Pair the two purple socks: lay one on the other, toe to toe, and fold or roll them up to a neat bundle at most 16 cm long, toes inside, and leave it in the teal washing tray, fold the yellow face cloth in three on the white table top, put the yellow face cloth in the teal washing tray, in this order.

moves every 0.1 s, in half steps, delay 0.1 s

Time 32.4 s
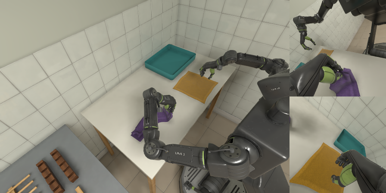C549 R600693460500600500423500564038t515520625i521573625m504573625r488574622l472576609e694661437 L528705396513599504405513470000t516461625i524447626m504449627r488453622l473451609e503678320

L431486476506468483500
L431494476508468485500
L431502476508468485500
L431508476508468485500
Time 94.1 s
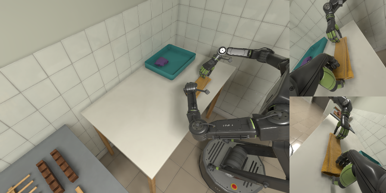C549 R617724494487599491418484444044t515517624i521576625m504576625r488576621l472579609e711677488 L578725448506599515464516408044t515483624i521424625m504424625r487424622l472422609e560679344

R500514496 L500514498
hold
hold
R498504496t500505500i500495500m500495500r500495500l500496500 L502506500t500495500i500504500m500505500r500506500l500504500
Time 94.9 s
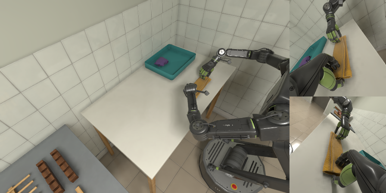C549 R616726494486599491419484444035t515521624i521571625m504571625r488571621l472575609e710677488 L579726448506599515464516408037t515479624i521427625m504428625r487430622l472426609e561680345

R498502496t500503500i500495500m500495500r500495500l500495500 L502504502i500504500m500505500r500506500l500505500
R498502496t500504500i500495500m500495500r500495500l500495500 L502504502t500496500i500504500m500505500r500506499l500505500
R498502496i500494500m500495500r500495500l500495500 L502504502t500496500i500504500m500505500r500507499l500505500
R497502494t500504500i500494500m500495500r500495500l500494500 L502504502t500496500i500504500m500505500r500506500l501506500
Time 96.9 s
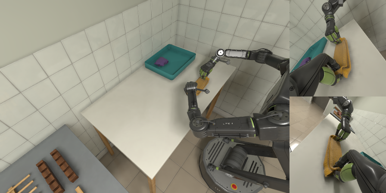C549 R613724492486599491419484444003t514535625i522552626m503554625r488548622l473549610e708677488 L580725452506599515464516408007t515464625i521442626m504442625r488448622l473447610e561679348

R502440500 L499440494
R502432498 L499432494
R502430498 L499432494r500502500
R502432498 L500432496
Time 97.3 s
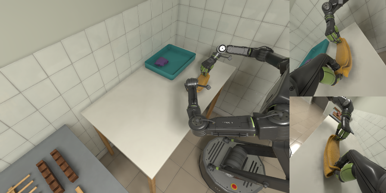C549 R613714492486599492418484444002t515535625i522552626m504554626r488547622l473549610e709674490 L580715452506599515464516408007t515464625i521442626m505442625r488448622l473447610e559675348

R502432500e497470508 L500434496
R500438500 L500438496
R502448500 L500446496
R502462498 L500464496
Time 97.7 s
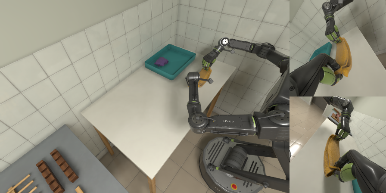C549 R613700492487599492418484444002t515536625i522552626m504554626r488547622l473549610e708667491 L580700451506599515465516408007t515464625i521442626m505442625r487448622l473447610e557667349

L500484498t502476491
hold
R500498500
Lm500507497l500501500
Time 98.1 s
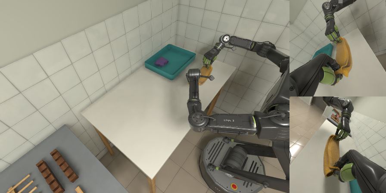C549 R613696492487599492418484444002t515536625i522552626m504554626r488547622l473549610e708666492 L580697451506599515464516408007t515464625i521442626m505442625r487448622l473447610e557666349

hold
Li499515494
hold
B505499500
B513498500
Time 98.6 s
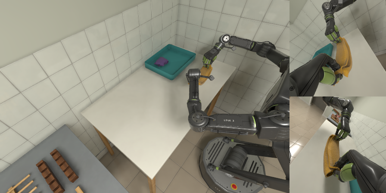C549 R613696492487599492418484444002t515536625i522552626m504554626r488547622l473549610e708666492 L580697451506599515464516408007t515464625i522442626m504442625r487448622l473448610e557666349

B523497500
B533496499
B541495499
B547494499
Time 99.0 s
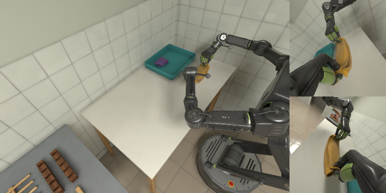C549 R608696499486599492418484444002t515536625i522552626m504554626r488547622l473549610e702666498 L574697458506599515464516408007t515464625i522442626m504442625r487448622l473448610e551667356

B551494500
B554493500
B554493499
B552493499
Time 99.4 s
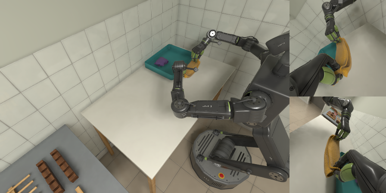C549 R591696518487599492418484445002t515536625i522552626m504554626r488547622l473549610e684666519 L557697477506599515464516408007t515464625i522442626m504442625r487448622l473448610e533667377

B549494499
B544495500
B536496500
B528496500
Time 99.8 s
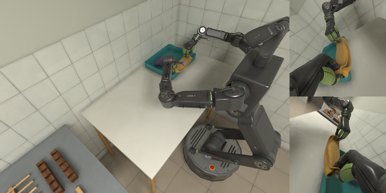C549 R578697533487599491418484445002t515536625i522552626m504554626r488547622l473549610e672666533 L544698493506599515464516408007t515464625i522442626m504442625r487448622l473448610e520666391

B519497499
B509499500
hold
hold
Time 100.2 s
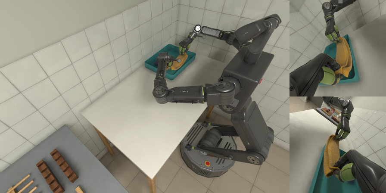C549 R573697539487599491418484445002t515536625i522552626m504554626r488547622l473549610e669666537 L539697498506599515464516408007t515464625i522442626m504442625r487448622l473448610e516666395

hold
hold
hold
hold
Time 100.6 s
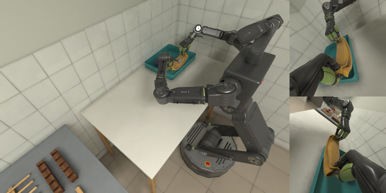C549 R574696538487599492418484445002t515536625i522552626m504554626r488547622l473549610e668666537 L540697497506599515464516408007t515464625i522442626m504442625r487448622l473448610e517666395

hold
hold
hold
hold
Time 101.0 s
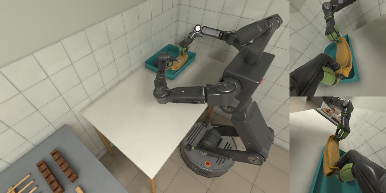C549 R574696538487599492418484445002t515536625i522552626m504554626r488547622l473549610e668666537 L540697497506599515464516408007t515464625i522442626m504442625r487448622l473448610e517666395

R504500520502500498500 L505498522496500500500
R511502545503502494500 L510500547492502503500
R519504574507502489500 L513502577491504505500
R521510590507502489500 L515508593489504505500
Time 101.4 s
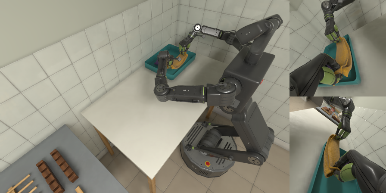C549 R575697543488599493418486445002t515536625i522552626m504554626r488547622l473549610e667666537 L540697502506599512463513408007t515464625i522442626m504442625r487448622l473448610e518666402

R520528580507502489500 L514526583489502505500
R517550558507502491500 L511548559491502505500
R510564529 L503566528
R505570507 L499572506
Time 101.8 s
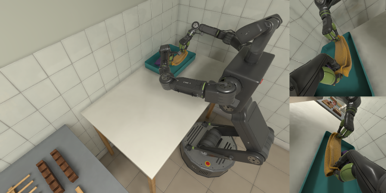C549 R579705561496600497416495446001t515537624i522552626m504554626r488547622l473549610e661667537 L544705521503600504460504408007t515464625i522442626m504442625r487448622l473448610e529666423

R502566498 L497568494e508528501
R502554498 L497556494e508524499
R502544498 L495546495e508522499
R502536498 L497538494
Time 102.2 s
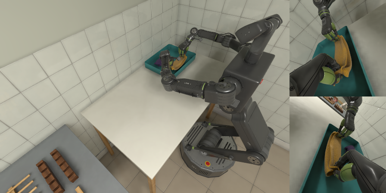C549 R579718561496600497416495446001t515537624i522552626m504554626r488547622l473549610e660672535 L544718521502600504461504408007t515464625i522442626m504442625r487448622l473448610e531672423

R502520498 L497522494
R502506498
hold
hold
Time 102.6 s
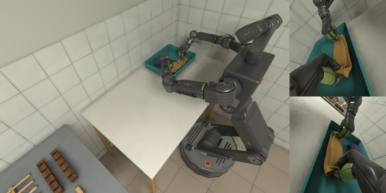C549 R579722561496600498416495446001t515537624i522552626m504554626r488547621l473549610e660673535 L544722521502600504461504408007t515464625i522442626m504442625r487448622l473448610e532673423

R506498501t502519493i498489496m500495497r500502500l499502500 L497498490t502480492i498513496m500505498r500500499l499498500
R508498503t501506497i498501499m500504499r499511501l496512501 L494498487t501493496i499503498m500498499r500492500l499492500
R510498503t500491499i499514499m500512499r500516501l499518501 L492500485t500508499i499492499m500490500r500487500l499484500
R510498503t500485500i499517499m500515499r500518500l501520500 L492500485t500514500i500489499m500489500r500484500l500485500
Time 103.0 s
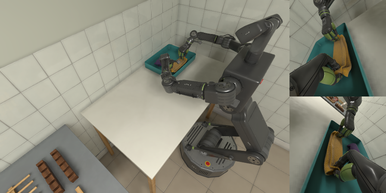C549 R580722562496600498416495446004t515538624i522556627m504558626r487554622l470555610e660673535 L544722520502600504461504408009t515463624i521439627m504439626r487443622l472443610e531673422

R510496503t500483501i499515498m500513499r501511499l502513499 L492498487t499517501i500490499m500490500r500489499l499488500
R508494501t500491501i499508500m500507500r500509499l502506499 L497496488t500509501m500495500r500493499l501493499
R510488501t500497500i500502500m500502500r500505500l500503499e506488503 L496488486t500503500i500498500m500499500
R510478503 L496478484i500501500
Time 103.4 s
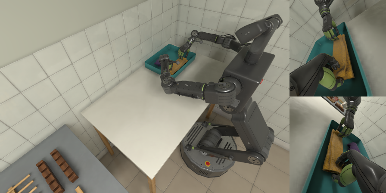C549 R582722563496600498416496446035t515522624i521572625m504572625r488569621l473572610e661673535 L542722518502600504461504408035t515478625i521428625m504428625r487429621l472428609e530673420

R513464505t500501500 L494466483t500499500l500499500
R513454505i500499500l500501500 L494456483
R511434505 L494436485
R508414501 L499416488
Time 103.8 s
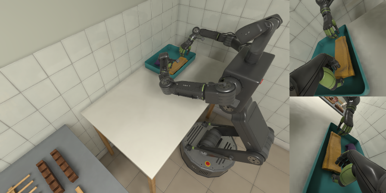C549 R584715565496600498416496446034t515523624i521571625m504572625r488571622l472573609e664669536 L541715515502600504461504408033t515477624i521429625m504429626r487429621l472427609e527671417

R511402495 L504402485e486450498
R516402484t500493500i500507500m500506500r500507500l500507500 L514400482t500506500i500494500m500494500r500494500l500494500e485444494
R525404475t500481500i500519500m500518500r500518500l500518499 L525404475t500518500i500482500m500483500r500482500l500483500e487450491
R531410470t500473500i500526500m500526500r500521501l499524496 L531412470t500527500i500475500m500478501r501480501l500477497
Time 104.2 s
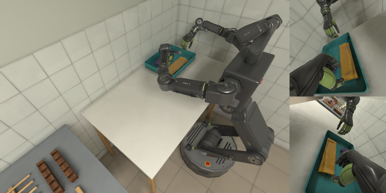C549 R588692562496600498416496446048t515516625i521579625m504579625r488579622l472582610e668661538 L543692511502600504461504408047t515484625i521422626m504422626r487422622l472419610e523659415

R527428475i500520500m500521500r500520500l500518495 L527428473t500522500m500480500r500483500
R520450480r500513499 L520450480500500500500i500489499m500487499r500487500l500491496
R510474487i500503500 L511474489
Rl500502499
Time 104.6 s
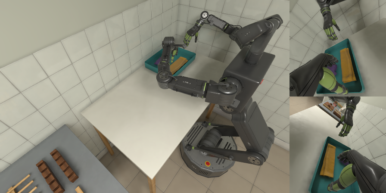C549 R593681559496600498416496446089t515495624i521599625m504599625r488599622l472597606e672658538 L548681507501600504461504408088t515505625i521402625m504402626r487402622l472403606e521654413

R500498498
hold
hold
hold
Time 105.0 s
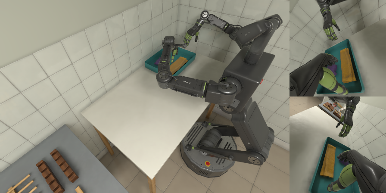C549 R593681559496600498416496446090t515494624i521599626m504599625r487600621l472598606e673657538 L548681508502600504461504408090t515506625i521401625m504401625r487400622l473403606e521653413

hold
hold
hold
hold
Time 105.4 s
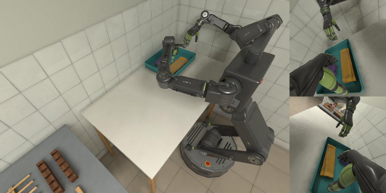C549 R593681559496600498416496446090t515494624i521599626m504599625r488600621l472598606e673657538 L548681507502600504461504408090t515506625i521401625m504401625r487400622l472403606e521653413

hold
hold
hold
hold
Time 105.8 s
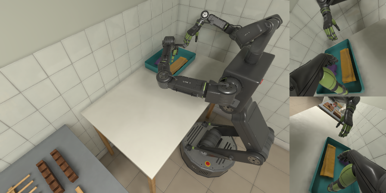C549 R593681559496600498416496446090t515494624i521599626m504599625r488600621l472598606e673657538 L548681508502600504461504408090t515506625i521401625m504401625r487400622l472403606e521654413

done
